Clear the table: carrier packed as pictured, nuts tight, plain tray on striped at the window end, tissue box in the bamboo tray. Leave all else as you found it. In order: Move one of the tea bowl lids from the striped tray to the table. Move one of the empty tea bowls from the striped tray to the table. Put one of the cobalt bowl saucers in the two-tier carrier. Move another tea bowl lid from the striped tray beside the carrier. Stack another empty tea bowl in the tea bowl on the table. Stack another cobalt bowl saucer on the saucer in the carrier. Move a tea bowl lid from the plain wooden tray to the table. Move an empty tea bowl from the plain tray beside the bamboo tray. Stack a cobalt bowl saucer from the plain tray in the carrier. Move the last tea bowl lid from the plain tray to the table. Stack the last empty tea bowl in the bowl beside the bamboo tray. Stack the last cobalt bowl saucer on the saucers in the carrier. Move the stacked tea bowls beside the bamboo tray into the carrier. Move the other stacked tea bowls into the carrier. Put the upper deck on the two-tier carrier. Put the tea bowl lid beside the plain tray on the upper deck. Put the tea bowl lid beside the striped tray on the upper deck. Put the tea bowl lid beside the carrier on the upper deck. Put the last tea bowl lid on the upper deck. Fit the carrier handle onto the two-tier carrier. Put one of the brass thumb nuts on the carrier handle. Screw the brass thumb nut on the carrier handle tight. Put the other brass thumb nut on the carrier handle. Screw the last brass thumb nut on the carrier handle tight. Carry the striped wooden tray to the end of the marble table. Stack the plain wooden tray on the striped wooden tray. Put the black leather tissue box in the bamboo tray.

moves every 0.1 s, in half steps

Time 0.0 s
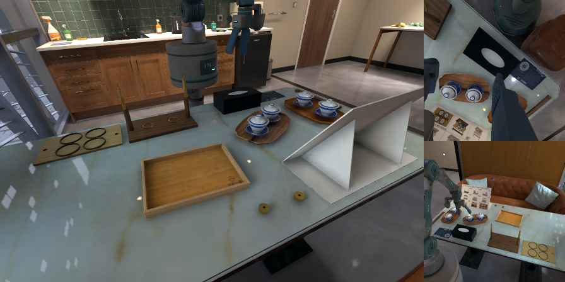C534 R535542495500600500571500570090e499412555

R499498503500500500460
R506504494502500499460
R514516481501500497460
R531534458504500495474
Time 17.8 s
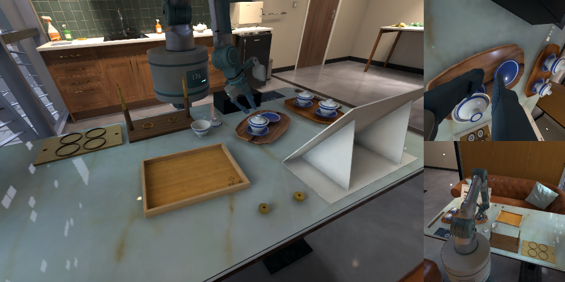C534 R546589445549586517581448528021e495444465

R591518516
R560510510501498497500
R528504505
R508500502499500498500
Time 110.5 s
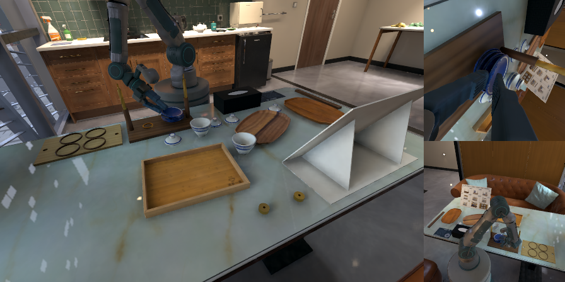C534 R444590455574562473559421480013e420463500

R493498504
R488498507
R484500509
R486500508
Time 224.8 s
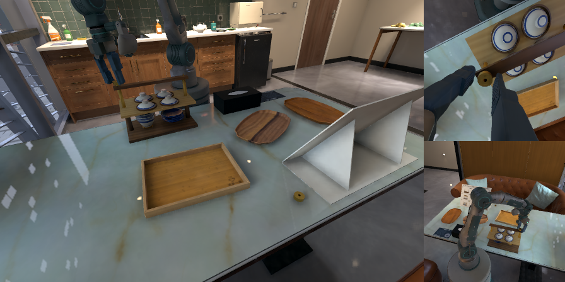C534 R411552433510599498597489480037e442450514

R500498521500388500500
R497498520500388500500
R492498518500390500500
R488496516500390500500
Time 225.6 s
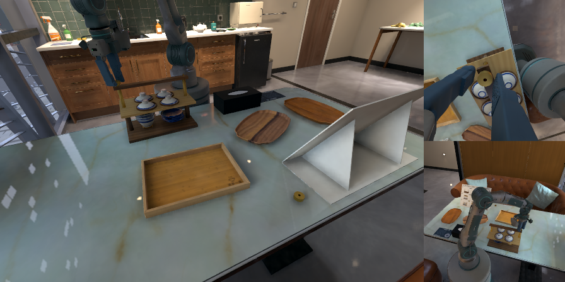C534 R408552439502599510510489599037e442451512

R484498500500388500500
R485498497498390501500
R489500492498390501500
R491502489498396501463
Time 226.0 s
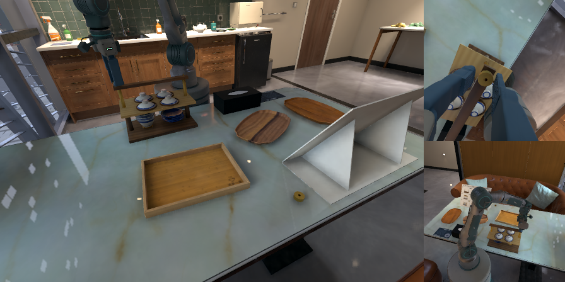C534 R405553438494599508433490574037e443451513

R496502493500434500500
hold
R501498502498498501500
R502498504498508501500
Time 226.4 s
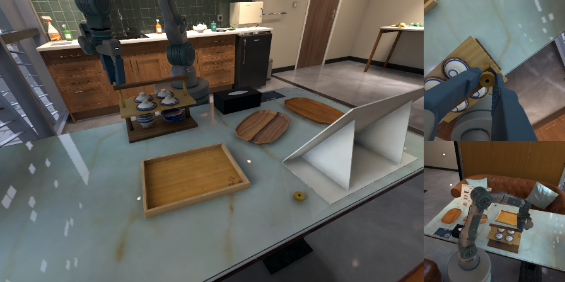C534 R404553436491599506415490551026e444451513

R504498507500546500500
R508498510500588500500
R512498509500610500500
R514498508500612500500
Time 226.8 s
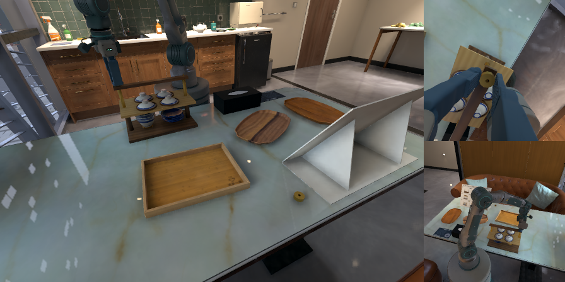C534 R406553438495599509454490588026e443451512

R513498507500612500500
R514498504502612499500
R512498500502612499500
R511498499500612500500
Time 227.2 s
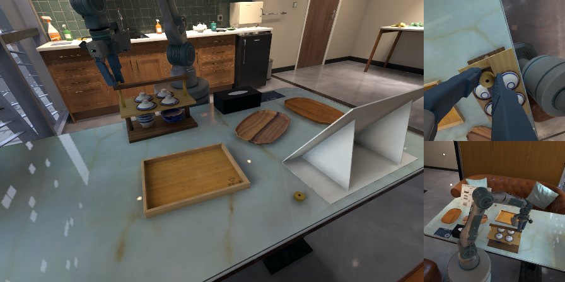C534 R409553438504599510535490593026e442451511

R510498497500612500500
R509498495502612499500
R506498494502612499500
R505498493500612500500
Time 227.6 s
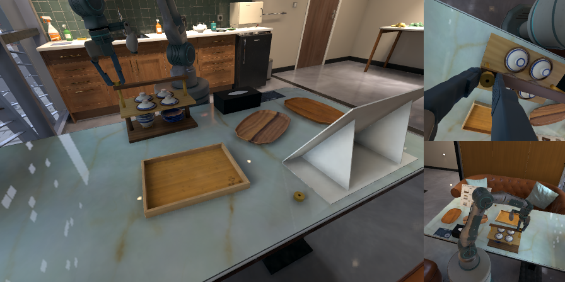C534 R411553435510599504592490537026e442451512

R502498492500612500500
R499498494502612499500
R496498493500612500500
R494498494500612500500
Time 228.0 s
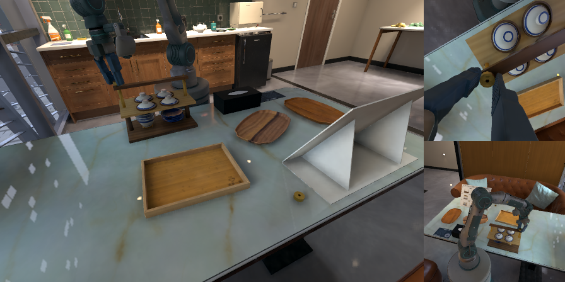C534 R410553433509599496589490456026e442450514

R494498497500612500500
R492498498500612500500
R491498500500612500500
R490498503500612500500
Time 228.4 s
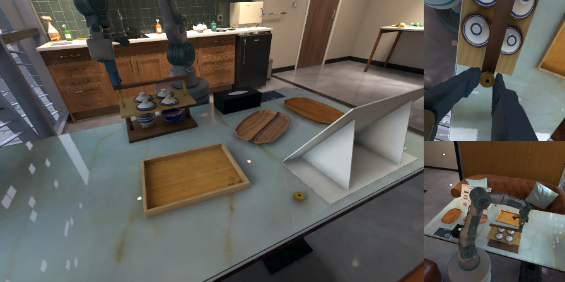C534 R408553431503599490527490404026e443450516

R489498506500612500500
R490498508500612500500
R491500509501612502500
R492500511501612502500
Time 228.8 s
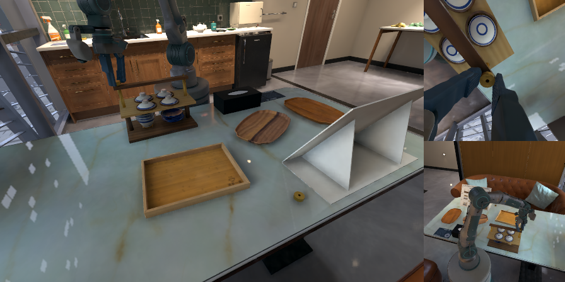C534 R405553431495599491447490416026e444450516

R494500515500612500500
R497500515500612500500
R500500516502612499500
R502500515502604499500
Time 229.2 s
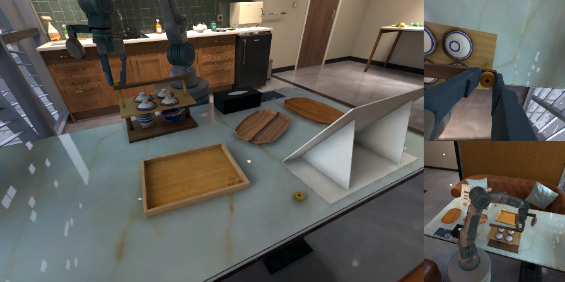C534 R403553434490599498402490484026e444450515

R501500511501566502500
hold
hold
hold
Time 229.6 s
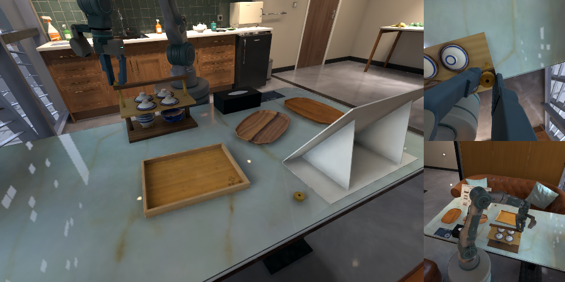C534 R404553435490599501401490513026e444450514

R502498504500498500511
hold
hold
hold
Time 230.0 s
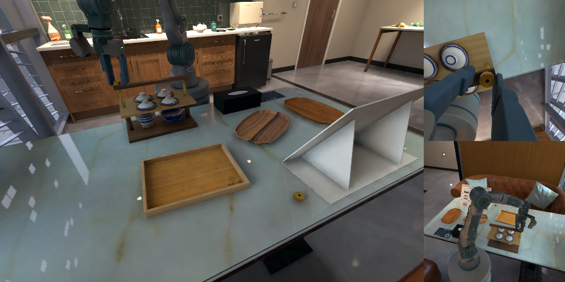C534 R403553435490599501401490513037e444450514

R501496497500474500500
R497492490500430500500
R498490485500398500500
R504492486500386500500
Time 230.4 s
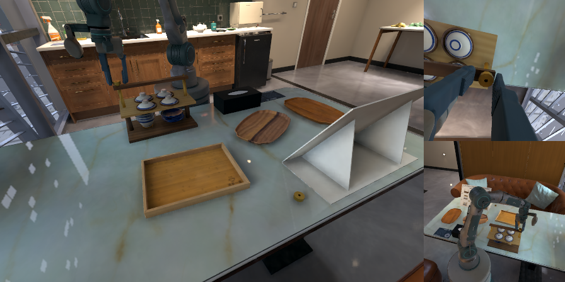C534 R403552433491600497409490460037e444450515

R509496488498386501500
R510498490498388501500
R513498495499388498500
R516498496499388498500
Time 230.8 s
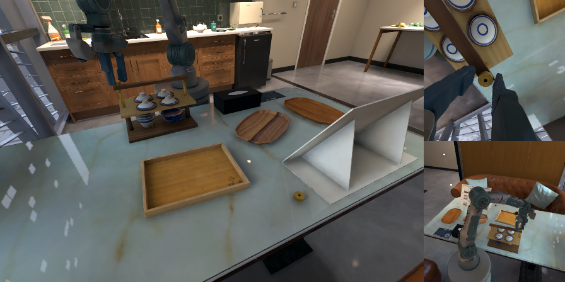C534 R406552430497600491470490405037e444450516

R518498499499388498500
R518498504500388500500
R516498507500388500500
R515496510499388498500
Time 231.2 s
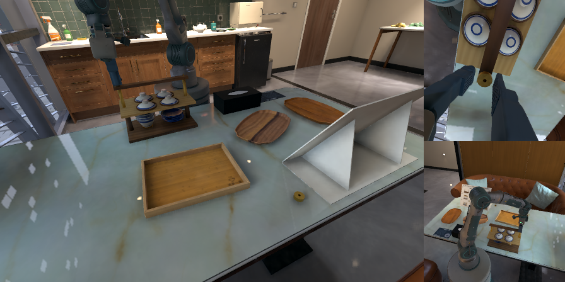C534 R410552431504600491550490414037e444450515

R512496514499388498500
R510498518499388498500
R508498518502388499500
R505498518502388499500
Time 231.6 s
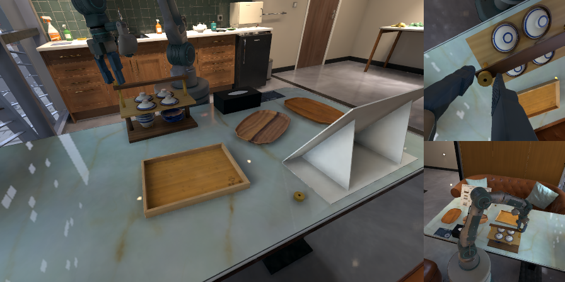C534 R412552433510600498597490480037e443450514

R502498520500388500500
R497498520500388500500
R495496519500388500500
R491498516502388499500
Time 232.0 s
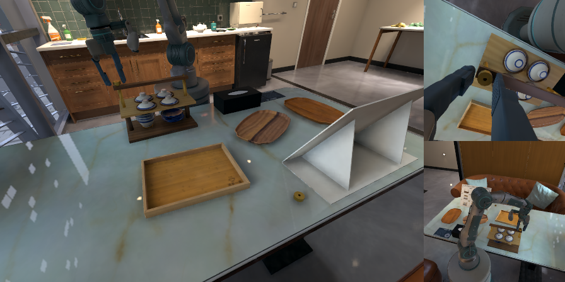C534 R411552437508600506580490559037e442451513

R487498514502388499500
R484498513500388500500
R484498509500390500500
R483496507500390500500
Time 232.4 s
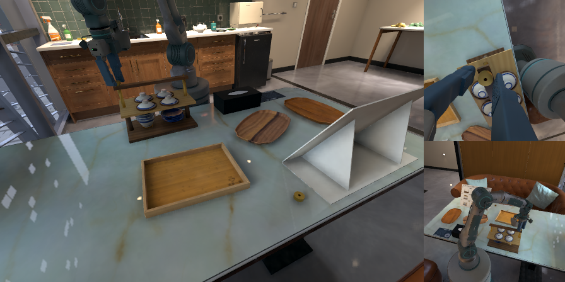C534 R408552439501599511510489599037e442451512

R482498501500388500500
R483498498500388500500
R487500493500388500500
R492502490498388501500
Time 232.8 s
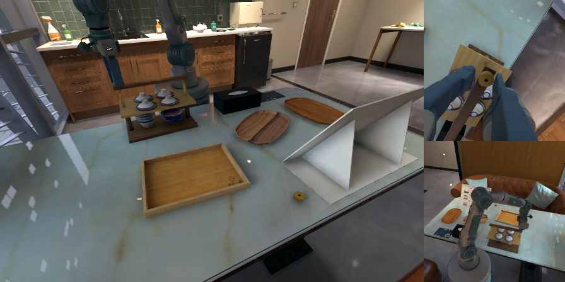C534 R404553437493599508433489573037e443451512

R495502491498414501463
R498500496498458501500
hold
R503498501500500500500
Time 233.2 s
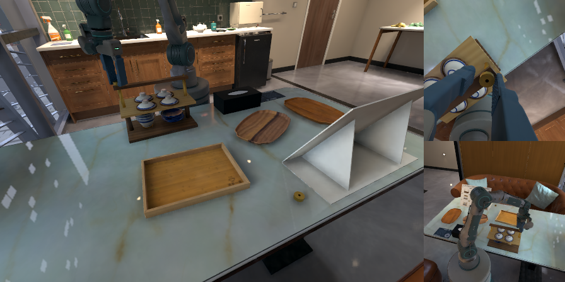C534 R404553436491599505414489550037e444451513

hold
hold
hold
hold
R502498504499526498500
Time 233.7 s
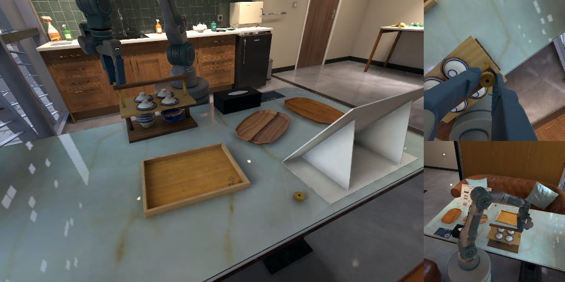C534 R404553436491599506414489550026e444451513

R507498508500570500500
R512498509498604501500
R514498508498614501500
R515498506500614500500
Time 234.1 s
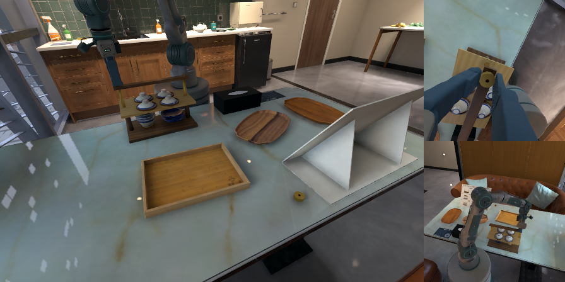C534 R406553438495599509462489592026e443451512

R515498503502614499500
R514498501500614500500
R514498497500614500500
R513498495499614498500
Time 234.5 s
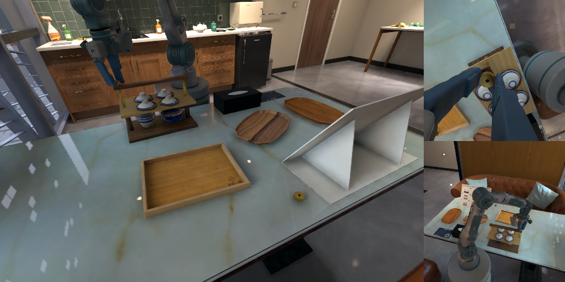C534 R409553438504599510543490590026e442451511

R511498494499614498500
R509498491500614500500
R506498490500612500500
R504498491500612500500
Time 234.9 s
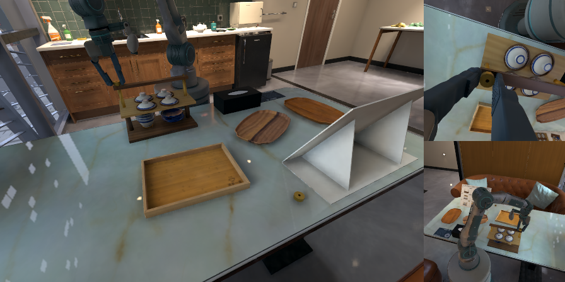C534 R411553435510599504596490527026e442451512

R501498490498612501500
R499498489498612501500
R495498491498612501500
R493498492500612500500
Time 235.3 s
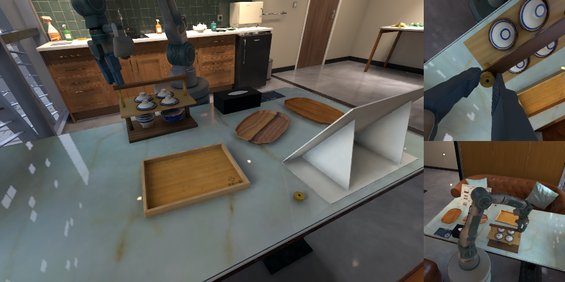C534 R410553432508600495584490447026e442450514

R493498495500612500500
R491498496498612501500
R490498499498612501500
R489498501500612500500
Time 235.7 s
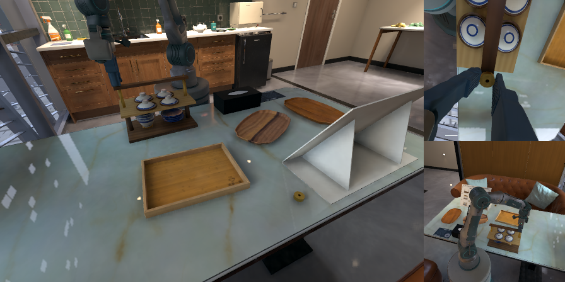C534 R408553431501599490517490402026e443450516

R489498506500612500500
R490498508500612500500
R491498509500612500500
R492498511500612500500
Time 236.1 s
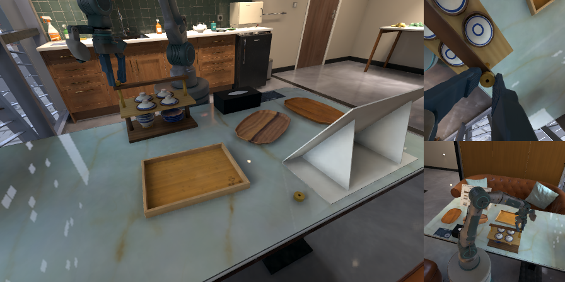C534 R405553432494599492439490422026e444450516

R496498514501612502500
R497498515501612502500
R499498514501612502500
R502498512500586500500
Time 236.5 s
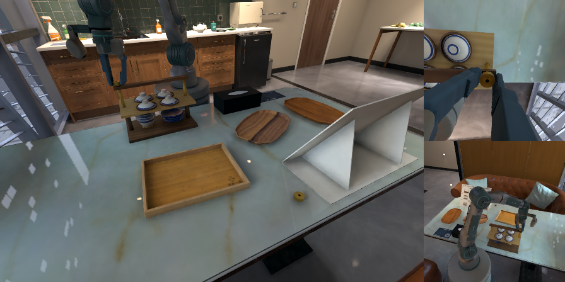C534 R403553434490599499401490493026e444450514

R501498506500542500500
R502498504
hold
hold
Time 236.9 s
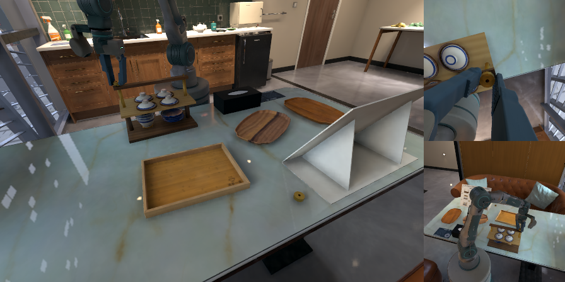C534 R404553435490599501401490512026e444450514

R503498501501498502511
hold
hold
hold
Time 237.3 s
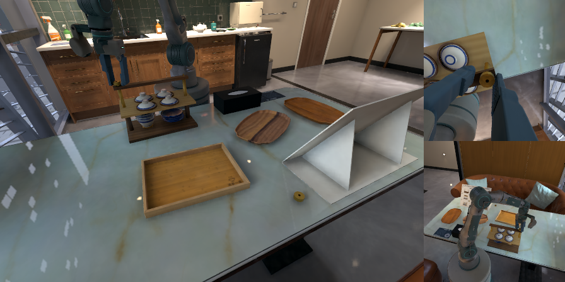C534 R403553435489599502401489512037e444450514

R501496497500474500500
R497492490500430500500
R499490487499398498500
R504492486499388498500
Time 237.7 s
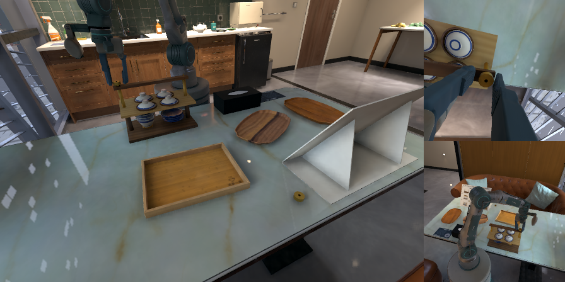C534 R403552432490599496409490459037e444450515

R508496489500388500500
R510498490500388500500
R515498494499388498500
R514498497499388498500
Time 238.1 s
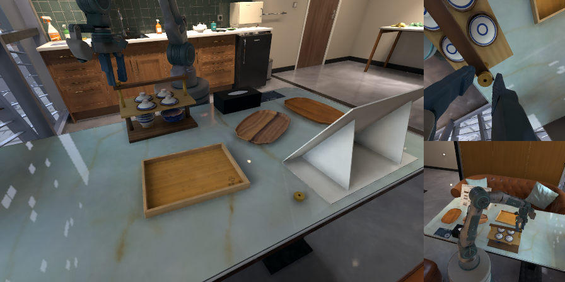C534 R406552430496600491470490405037e444450515

R516498500499388498500
R518498504499388498500
R516498507500388500500
R515498510500388500500
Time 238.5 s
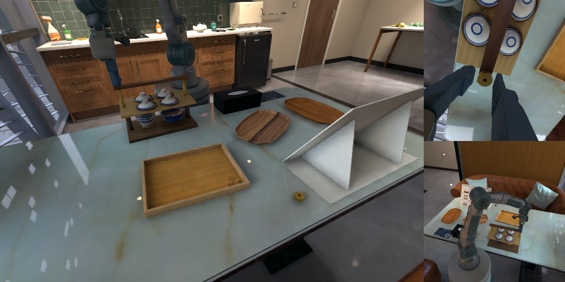C534 R409553430504600492551491414037e443450515

R512498514499388498500
R511496517501388497500
R508496518502388499500
R505498518500388500500
